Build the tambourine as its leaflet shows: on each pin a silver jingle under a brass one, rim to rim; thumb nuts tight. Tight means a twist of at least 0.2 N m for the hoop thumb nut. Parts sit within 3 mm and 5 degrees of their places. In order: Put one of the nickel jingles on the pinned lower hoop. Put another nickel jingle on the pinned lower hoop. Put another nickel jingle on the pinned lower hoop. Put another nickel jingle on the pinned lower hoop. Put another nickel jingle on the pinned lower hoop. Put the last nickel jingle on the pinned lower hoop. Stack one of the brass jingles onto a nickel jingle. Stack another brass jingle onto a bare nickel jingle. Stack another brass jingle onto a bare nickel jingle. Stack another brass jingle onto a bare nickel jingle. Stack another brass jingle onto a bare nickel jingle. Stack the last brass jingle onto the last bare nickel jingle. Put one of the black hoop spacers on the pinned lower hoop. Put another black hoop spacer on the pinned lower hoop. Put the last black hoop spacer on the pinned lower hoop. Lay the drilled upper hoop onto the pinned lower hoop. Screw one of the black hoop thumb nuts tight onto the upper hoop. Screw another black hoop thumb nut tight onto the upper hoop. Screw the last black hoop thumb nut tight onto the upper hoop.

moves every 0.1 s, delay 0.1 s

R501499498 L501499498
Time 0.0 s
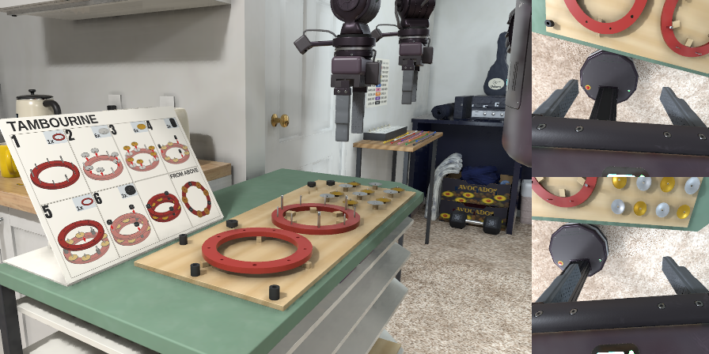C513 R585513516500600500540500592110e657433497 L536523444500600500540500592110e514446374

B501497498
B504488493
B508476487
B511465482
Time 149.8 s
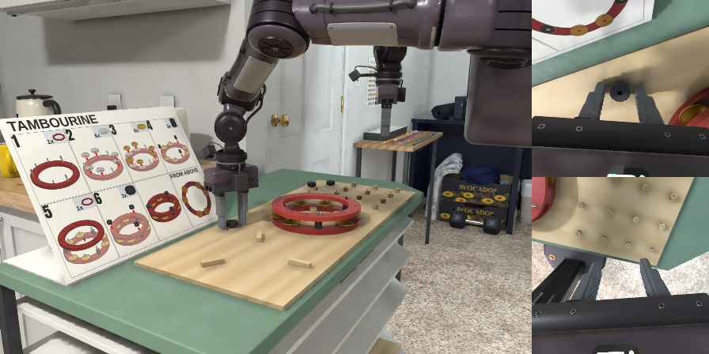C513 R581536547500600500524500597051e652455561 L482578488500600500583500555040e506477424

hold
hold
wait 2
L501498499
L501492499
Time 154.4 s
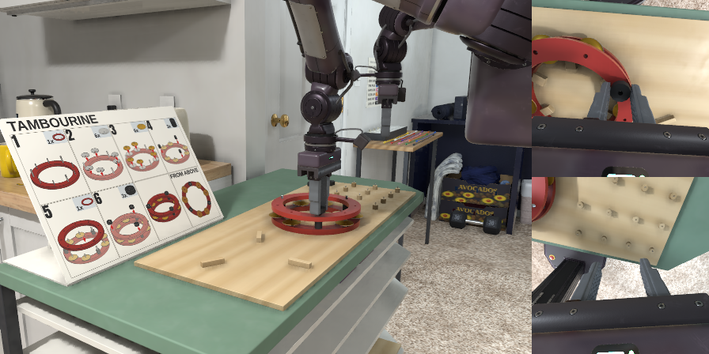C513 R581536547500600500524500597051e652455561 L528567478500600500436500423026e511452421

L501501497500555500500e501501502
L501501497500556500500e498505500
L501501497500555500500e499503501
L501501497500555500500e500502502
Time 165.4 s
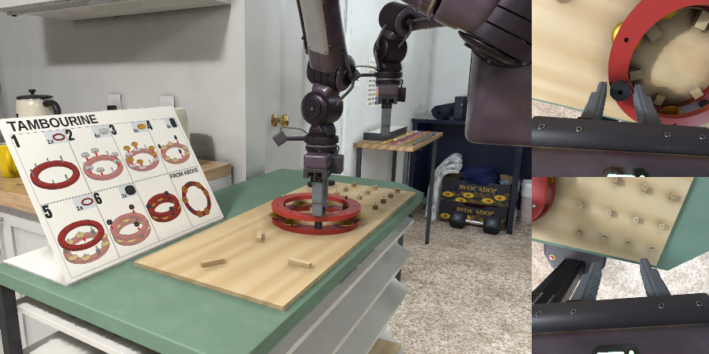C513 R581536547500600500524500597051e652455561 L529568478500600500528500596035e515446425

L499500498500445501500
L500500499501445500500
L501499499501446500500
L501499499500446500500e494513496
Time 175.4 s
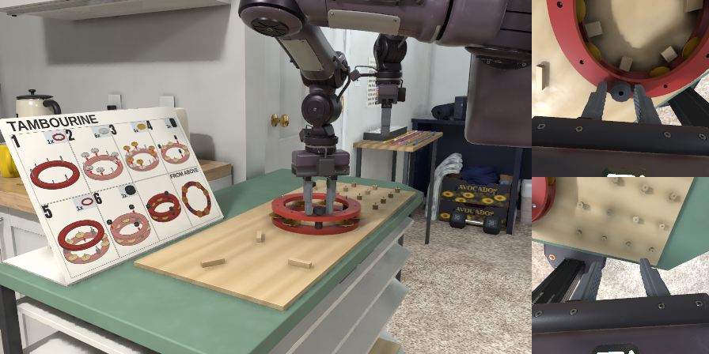C513 R581536547500600500524500597051e652455561 L529568478500600500597500525036e504471415

hold
L501500499501500500481
hold
hold
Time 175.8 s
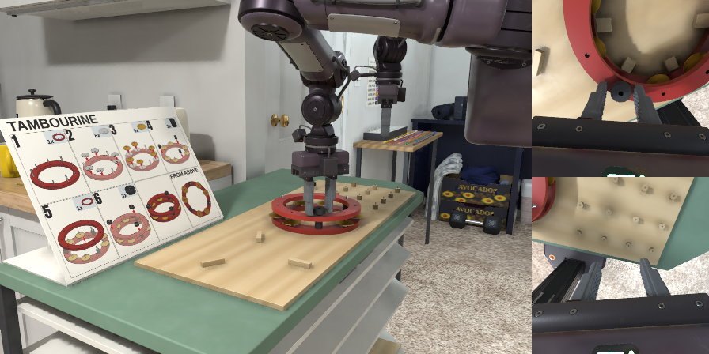C513 R580536547500600500524500597051e652455561 L529568478500600500594500535036e503472414

L500499498
hold
hold
L500499498500504500500
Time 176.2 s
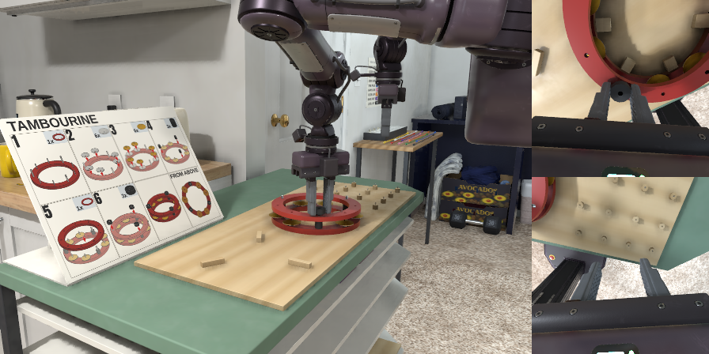C513 R580536547500600500524500597051e652455561 L529568478500600501594500535025e503472414

L500499498500524500500e502493504
L500499498500544500500
L500499498500553500500
L500499498500555500500e504487507
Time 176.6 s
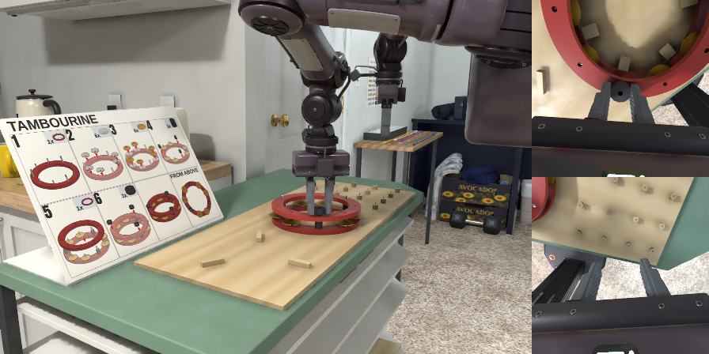C513 R581536547500600500524500597051e652455561 L529568478500600501600500501025e504470414

L500499498500555501500
L501499498500554501500
L501499498500554500500e505487507
L501500498500555500500
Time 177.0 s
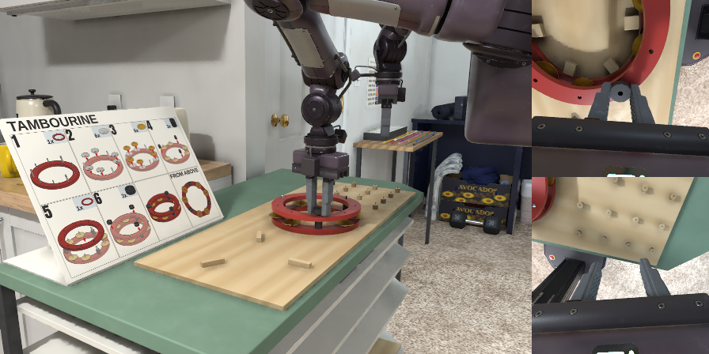C513 R580536547500600500524500597051e652455561 L528568478500600500568500426025e505464416

L501499498500555500500
L501499498500555500500e507486508
L501499498500555500500
L501499498500555501500
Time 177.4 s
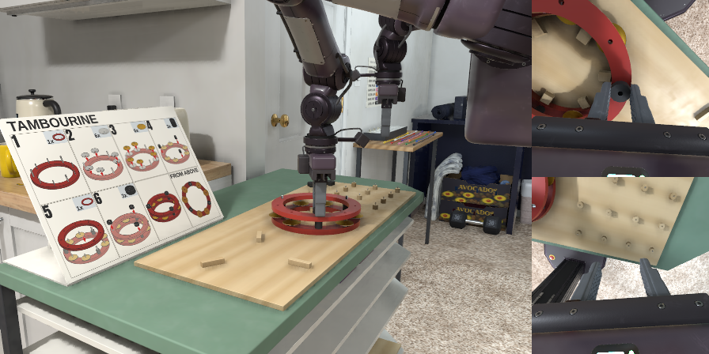C513 R580536547500600500524500597051e652455561 L528568478500600500490500400025e508458419

L501499498500555501500e508486509
L501500498500555500500
L501500498500555500500e504494504
L501499498500555500500e501499502
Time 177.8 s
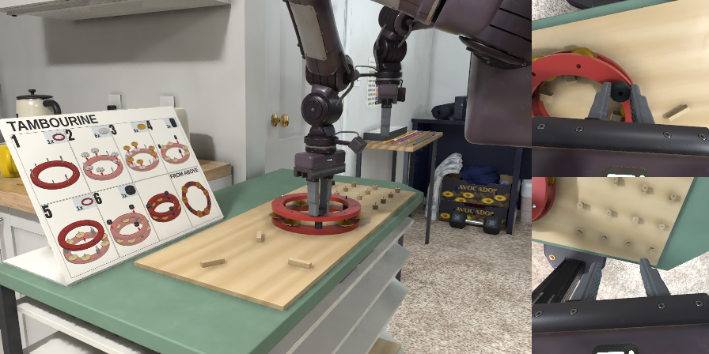C513 R580536547500600500524500597051e652455561 L528568478500600500419500441025e511452422

L501499498500555500500e499502500
L500500498500554500500
L500500498500554500500e500500501
L500500498500555500500e498504499
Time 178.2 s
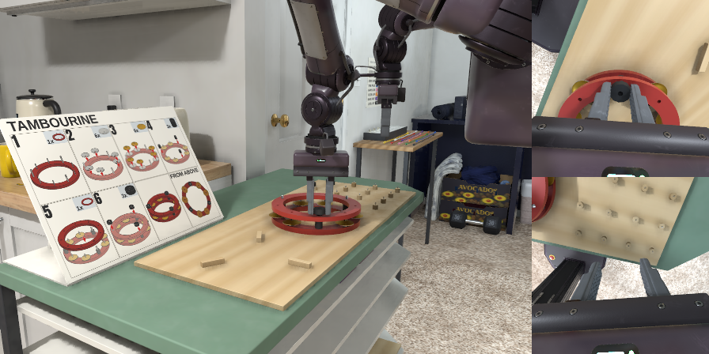C513 R580536547500600500524500597051e652455561 L529568478500600500402500520025e512451422

L500500498500555500500e499502500
L500499498500555500500e499503500
L500499498500555500500
L500500498500554500500
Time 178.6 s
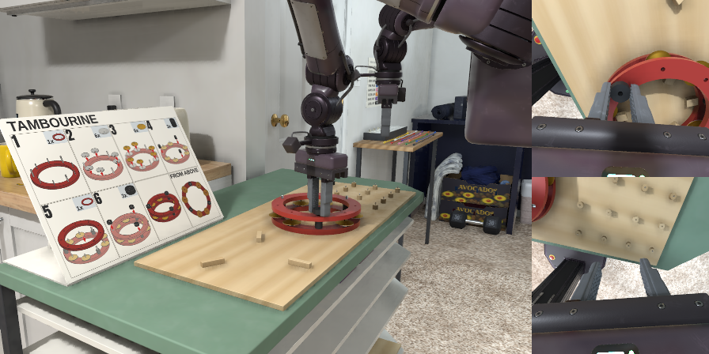C513 R580536547500600500524500597051e652455561 L529568478500600500450500586025e511452422

L500500498500555500500
L500500498500551501500
L500500498500531501500
L500499498500511500500
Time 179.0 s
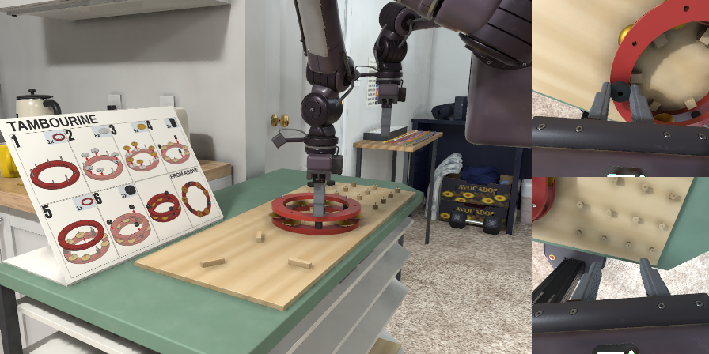C513 R581536547500600500524500597051e652455561 L529568478500600500528500596025e515447425

hold
hold
L500499498500500500514
L500499498500500500511
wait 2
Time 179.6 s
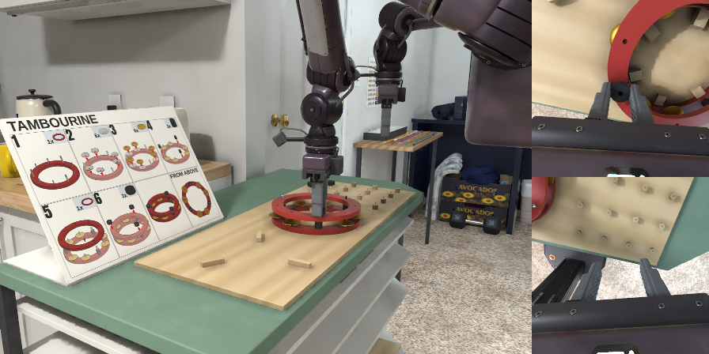C513 R580536547500600500524500597051e652455561 L529568478500600500538500593025e515446425

hold
hold
L501500499500496500500
L501500499500476500500
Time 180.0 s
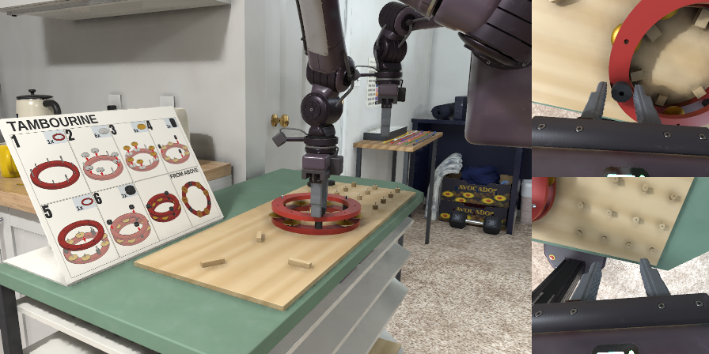C513 R580536547500600500524500597051e652455561 L528568478500600500537500593036e515446425

L500500499500456500500
L500499499501447500500
L501499499500445500500
L501500499500445500500
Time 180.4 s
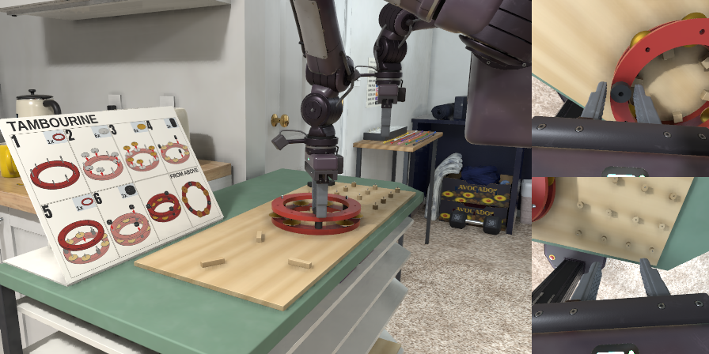C513 R580536547500600500524500597051e652455561 L528568478500600500482500598036e512451422

L500500499500446500500
L500499499500446500500e494513496
L500499498500445500500
L501500498500445500500
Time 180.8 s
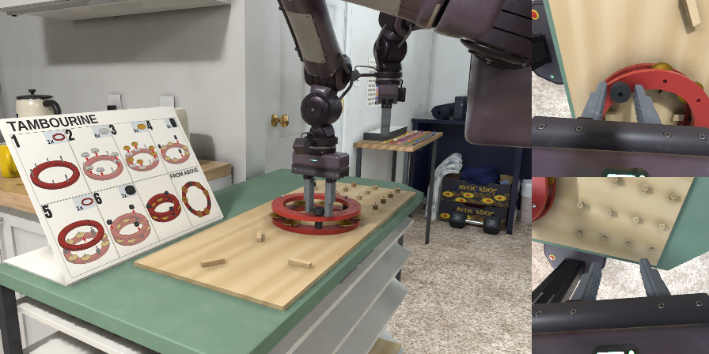C513 R580536547500600500524500597051e652455561 L528568478500600500415500553036e508457419

L500500499500445500500
L500499499500446500500
L500499498500445501500e497512498
L501500498500445500500
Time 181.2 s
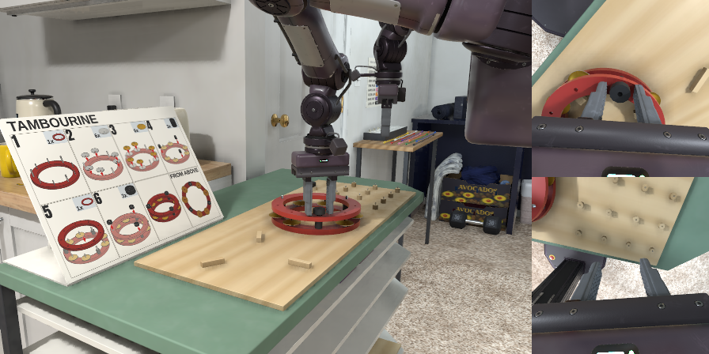C513 R580536547500600500524500597051e652455561 L528568478501600500404501472036e505464417

L501500499500445500500
L500500499500446500500e498513499
L501499499500446500500
L501499499500445500500e499509500
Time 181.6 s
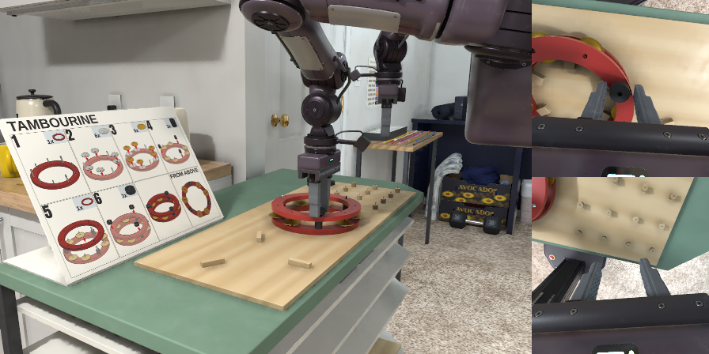C513 R580536547500600500524500597051e652455561 L528569478500600500456500410036e504469415

L501500498500445500500e500500501
L500500498500445500500
L500499499500446500500e501498502
L500499499500446500500e501497502
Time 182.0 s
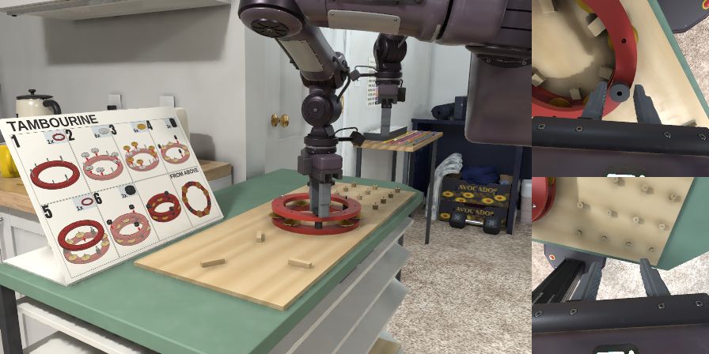C513 R580536547500600500524500597051e652455561 L529569478500600500538500407036e503472414

L501499499500445500500e500503501
L501500498500445500500e500500501
L500500498500445500500
L500499499500445500500e501499503
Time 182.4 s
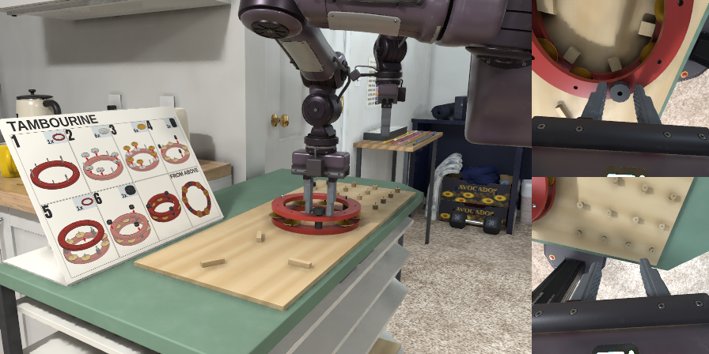C513 R580536547500600500524500597051e652455561 L529569478500600500594500466036e504471415

L500499499500449500500e501495502
L501499499500469500500
L501500498500489500500
hold
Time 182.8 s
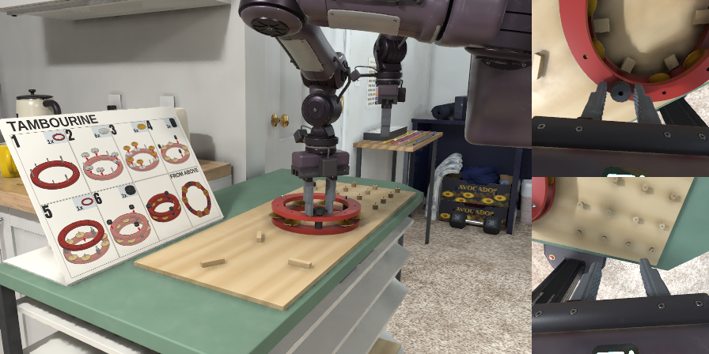C513 R581536547500600500524500597051e652455561 L529568478500600500594500533036e504470415

L500500498500500500481
hold
L501499499
hold
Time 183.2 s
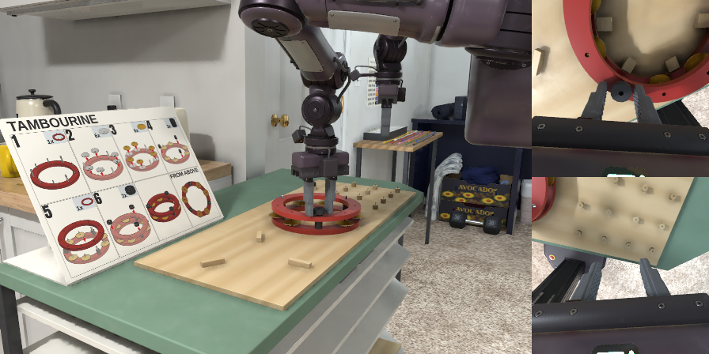C513 R580536547500600500524500597051e652455561 L528569478500600500594500535029e504471415

hold
hold
L500499499501504500500
L500499499501523500500
L500499499500543500500
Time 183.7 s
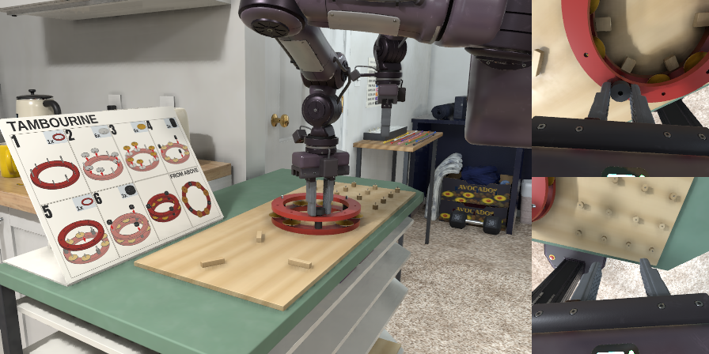C513 R580536547500600500524500597051e652455561 L529569478500600500594500533025e504471415

L501499499500552500500e503487505
L501499499500553500500
L501499499500553500500
L501499499500553500500e504488506
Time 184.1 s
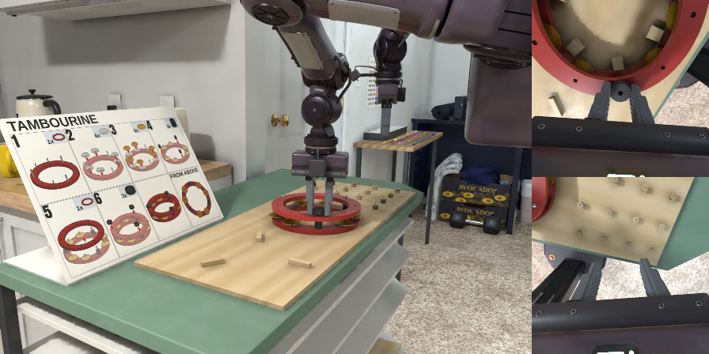C513 R580536547500600500524500597051e652455561 L528569478500600500592500462025e505466416

L500499499500553500500
L501499499500553500500e505486506
L500499498500553500500
L500499498500553500500
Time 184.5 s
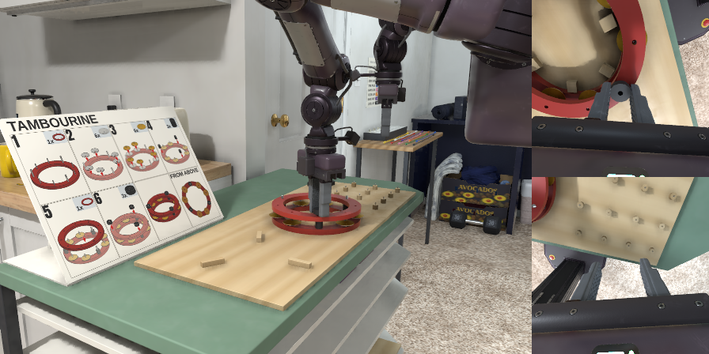C513 R580536547500600500524500597051e652455561 L529569478500600500536500407025e507460418

L500499498501553500500e507485507
L500499498501553500500
L501499498500554500500
L501499498500554500500
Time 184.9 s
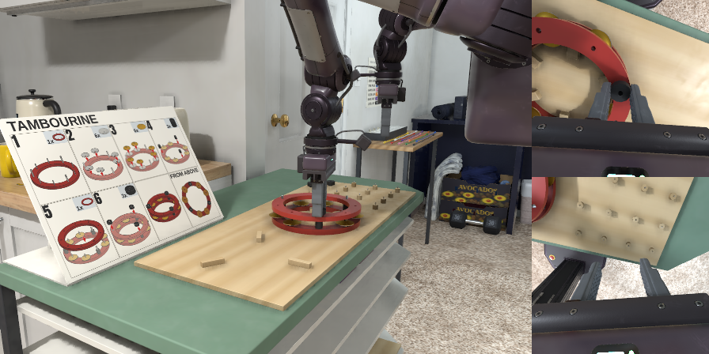C513 R580536547500600500524500597051e652455561 L528569478500600500457500410025e510454421

L500499498500553500500e503496503
L500499497500549500500e500501500
L500499497500530500500
L500499497500510500500
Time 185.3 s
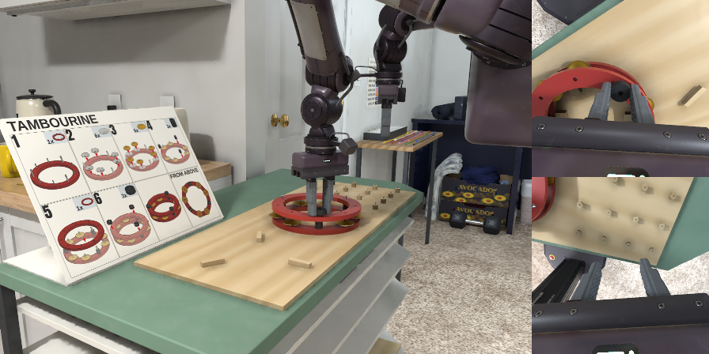C513 R581536547500600500524500597051e652455561 L529569478500600500405500467025e511452422

L500499497500502500500
hold
hold
L500499497500523500500e499503500
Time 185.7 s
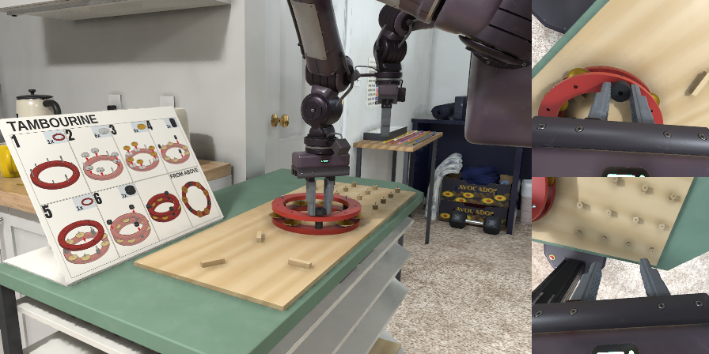C513 R580536547500600500524500597051e652455561 L529569478500600500403500477025e511451422

L500499497500546500500e500501501
L500499497500553500500e499503500
L500499497500555500500
L500499497500556500500e500501501
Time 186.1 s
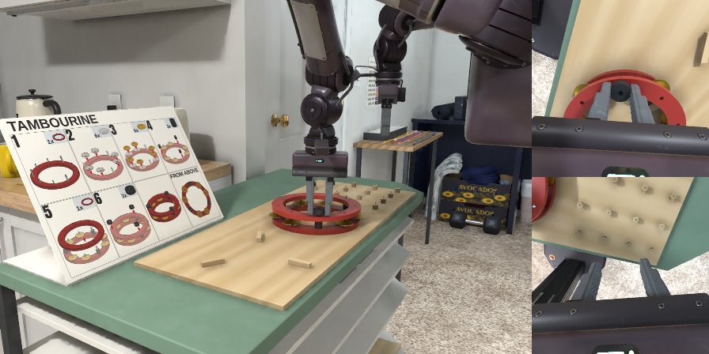C513 R580536547500600500524500597051e652455561 L529569478500600500405500530025e511452422

L501499498500552500500
L502499499500532500500
L503499499500512500500
hold
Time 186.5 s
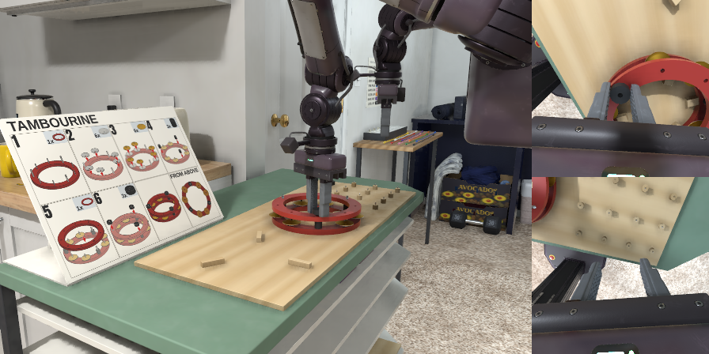C513 R580536547500600500524500597051e652455561 L528569478500600500445500584026e512450423

hold
hold
hold
L501500498500523500500e496507498
L501500498500542500500
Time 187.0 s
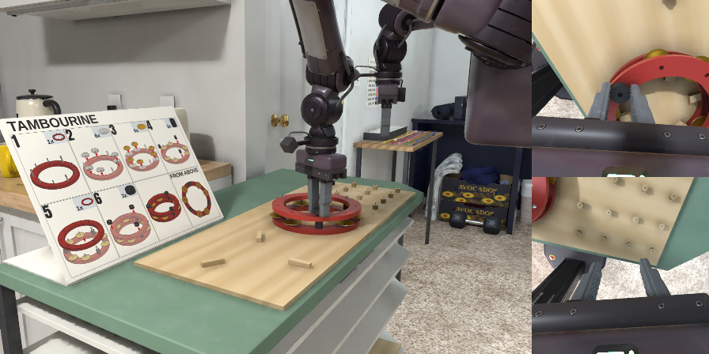C513 R580536547500600500524500597051e652455561 L528569478500600500448500585025e512450423

L501500498500531500500
hold
L501499498500503500500
hold
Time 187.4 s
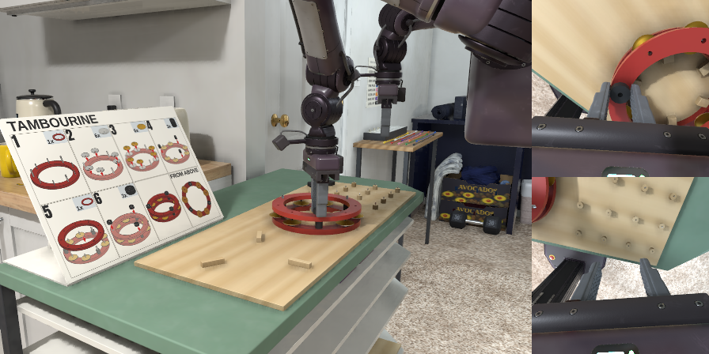C513 R580536547500600500524500597051e652455561 L528569478499600500485500599026e512450423

L501500498500501499514
hold
hold
hold
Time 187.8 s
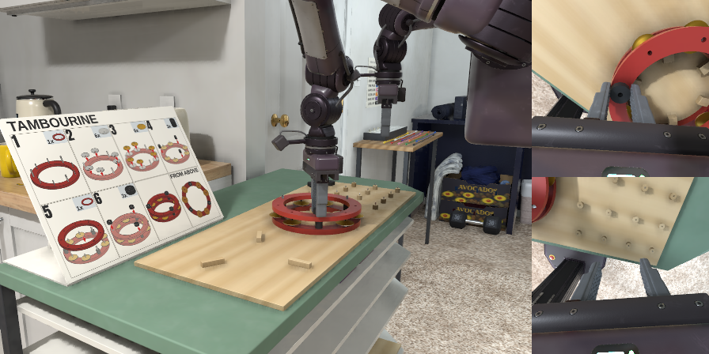C513 R580536547500600500524500597051e652455561 L528569478500600500486500599027e512450423

hold
L500499499
R500500500500500500489 L500498499
R496503505500498500500 L500492499
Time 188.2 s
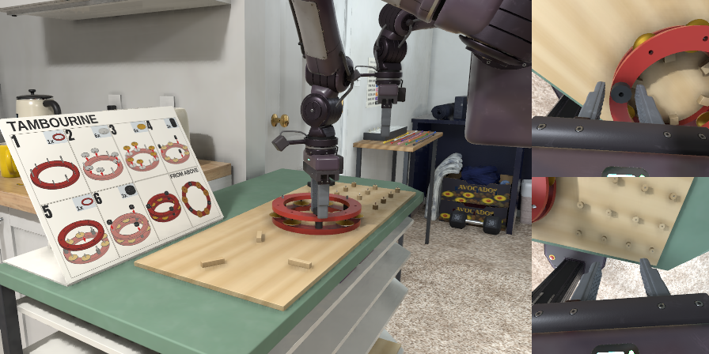C513 R580536547500600500524500597051e652455561 L529569478500600500486500599040e512450423

R490507512500494500500 L501483498
R482513523500490500500 L500469498
R475519533501486500500 L500457499
R472522538501484500500e467495501 L500451499
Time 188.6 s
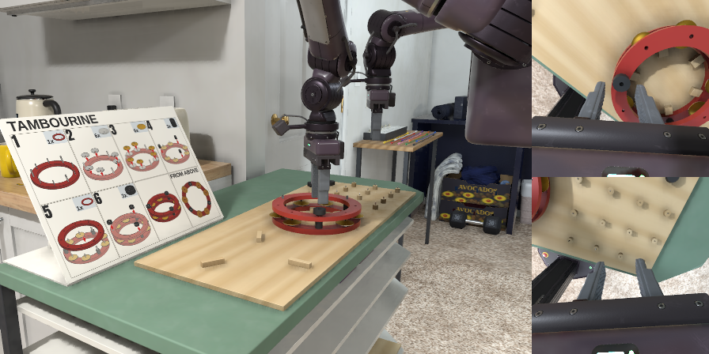C513 R574540555500600499513501599040e647455562 L528559478500600500486500599040e513446419

R471522538500483501500 L500451498
R470521538501483501500e464507502 L499455493500498500500
R471522538501484501500e464517503 L496462487500495500500
R473524536501484501500e463520501 L491477478500490500500
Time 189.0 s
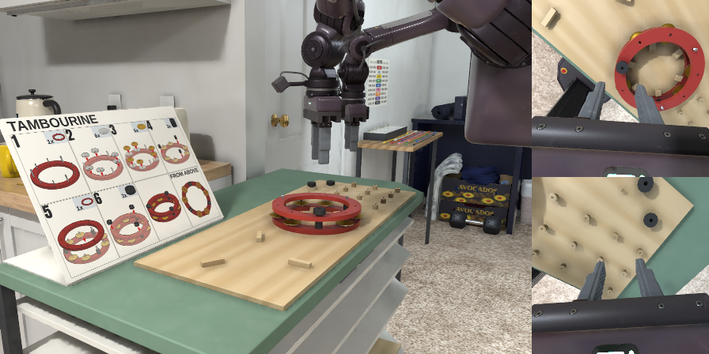C513 R562551573500600500487500599040e633455563 L528538476500600501484499599040e517435410

R476527531501485500500e466524500 L487492469499485500500
R483530521501490500500e472525500 L485500465499483500500
R491532510e483526501 L484501464500483500500
R497527503 L485501463500482500500
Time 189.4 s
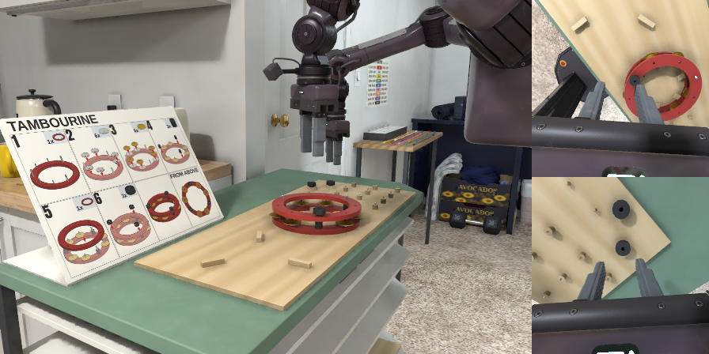C513 R553564585501600500470501595040e619465563 L522535464500600500462500593040e517433396

R501520500 L486501464500482500500e494519464
R501510499 L486501464500483500500e495521464
L485501464500483500500
L484501465499483500500
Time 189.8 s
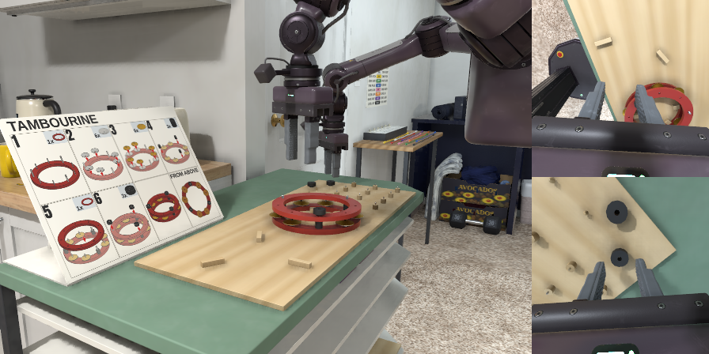C513 R552571586500600500470500595040e617471564 L515535448500600501439499579040e515440379

L486501467499484500500
R501499499 L490500476500488500500
L494500484500493500500
L497500492499497501500
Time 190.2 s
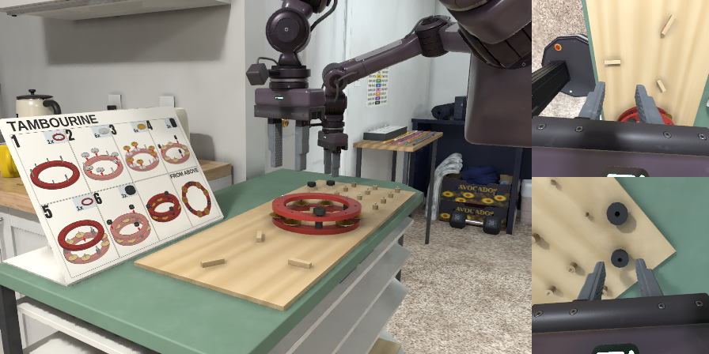C513 R552571586500600500470500595040e617471564 L509536436501600501424500565040e517446365

hold
L501499500
L501499500500500500500
hold
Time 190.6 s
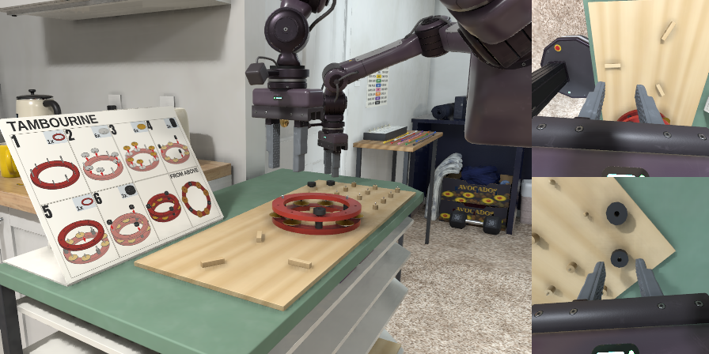C513 R552571586500600500470500595040e617471564 L508536435500600500423500564040e517447364

hold
R501499498
R500499497
hold
hold
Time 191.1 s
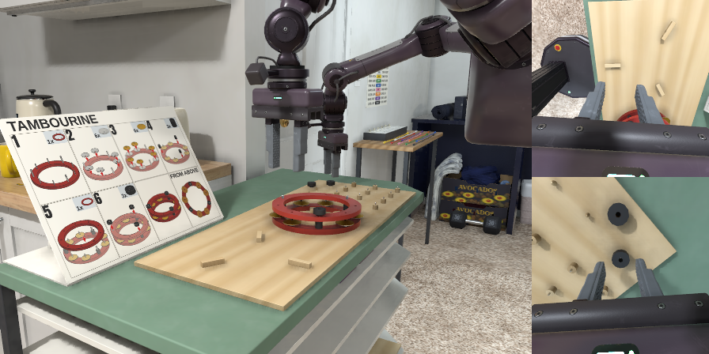C513 R552571585500600500470500595040e617471564 L508536435500600500423500564040e517447364

hold
R501506499500497500500
R501513499500495500500
R501515500500495500500e495513500
R500514500500495501477
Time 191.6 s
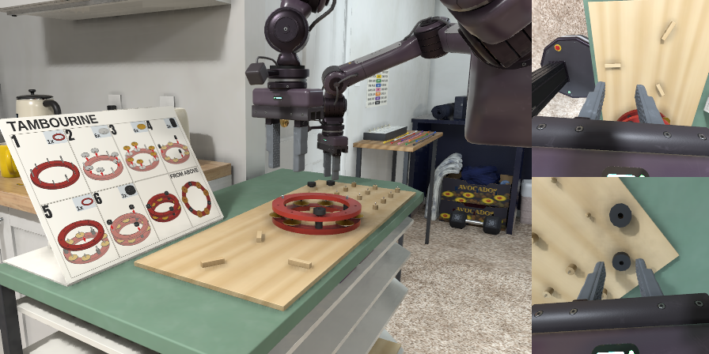C513 R552574585501600500466500594040e616472564 L508536435500600500423500564040e517447364

R502509499
R501502500500499500500
hold
hold
